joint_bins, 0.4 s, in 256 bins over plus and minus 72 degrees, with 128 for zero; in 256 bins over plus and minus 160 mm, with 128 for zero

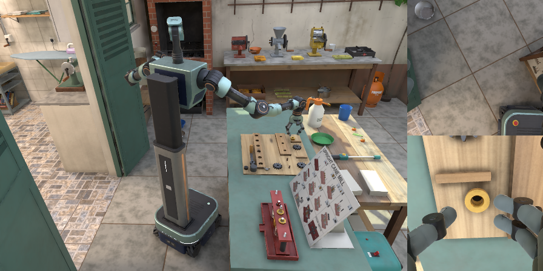R joints 27 47 52 41 -89 -146, 469 -634 66, 0 -1 -100, -48 87 -1, 38, tips 0 -28 145, 12 27 147, -12 27 146. L joints 14 62 102 -120 83 -79, 542 488 253, 44 0 -90, 0 -100 0, 126, tips 0 75 145, 12 -74 147, -12 -74 147. Torso joints 823. Base. Camera -1219 -1039 1100, 70 48 -53, 55 -84 -4

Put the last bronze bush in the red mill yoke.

130 124 118 125 135 124 78 128 128 128 128 128 128 128 128 128 128 128 128 128 128 128 255 128 128 128 128 128 128 128 128 128 128 128 128 128
